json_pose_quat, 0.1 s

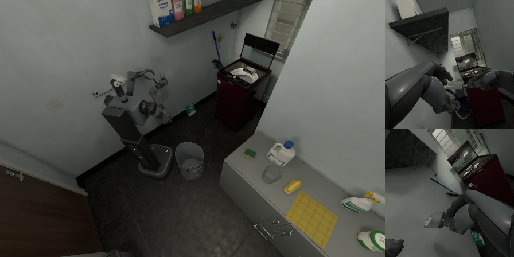R 583 -116 320, 82 53 -23, 53 -85 -7, 0, tips 17 37 123, 23 46 120, 6 57 124, -14 42 56. L 558 -2 361, 24 -66 -71, -72 37 -59, 53, tips 17 -12 124, 27 -82 125, 6 -81 125, -16 -82 121. Base. Camera -726 -915 1301, 57 22 -79, 27 -96 -8
{"right": {"position": [0.583, -0.116, 0.320], "rotation": [0.197, -0.758, -0.194, -0.590], "gripper": 0.000, "thumb": [0.017, 0.037, 0.123], "index": [0.023, 0.046, 0.120], "middle": [0.006, 0.057, 0.124], "ring": [-0.014, 0.042, 0.056]}, "left": {"position": [0.558, -0.002, 0.361], "rotation": [0.041, 0.414, -0.828, 0.376], "gripper": 0.053, "thumb": [0.017, -0.012, 0.124], "index": [0.027, -0.082, 0.125], "middle": [0.006, -0.081, 0.125], "ring": [-0.016, -0.082, 0.121]}, "base": [0.000, 0.000, 0.000]}

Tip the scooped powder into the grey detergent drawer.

{"right": {"position": [0.581, -0.114, 0.321], "rotation": [0.196, -0.758, -0.194, -0.591], "thumb": [0.024, 0.078, 0.099], "index": [0.023, 0.033, 0.113], "middle": [0.006, 0.028, 0.103]}, "left": {"position": [0.556, -0.001, 0.362], "rotation": [0.040, 0.414, -0.828, 0.377]}, "base": [0.000, 0.000, 0.002]}
